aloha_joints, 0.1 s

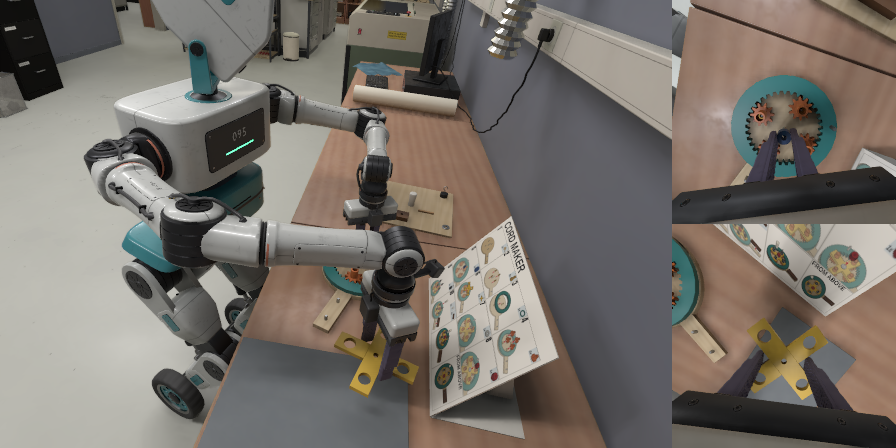R joints 97 22 -103 55 -78 86 -13, 606 -196 114, 0 0 -100, 71 -71 -1, 74. L joints 81 32 -84 101 -98 92 23, 450 119 68, 0 0 -100, 72 70 0, 24. Torso joints 245. Base. Camera 690 -639 730, -32 74 -59, 89 45 8
[1.413, 0.563, -1.474, 1.763, -1.703, 1.607, 0.393, 0.18, 1.698, 0.386, -1.796, 0.965, -1.367, 1.493, -0.227, 0.58, 0.245, 0.000, 0.000, 0.000]

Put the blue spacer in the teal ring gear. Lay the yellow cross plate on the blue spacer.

[1.406, 0.563, -1.479, 1.760, -1.710, 1.600, 0.390, 0.00, 1.699, 0.386, -1.796, 0.965, -1.367, 1.494, -0.227, 0.50, 0.245, 0.000, 0.000, 0.000]
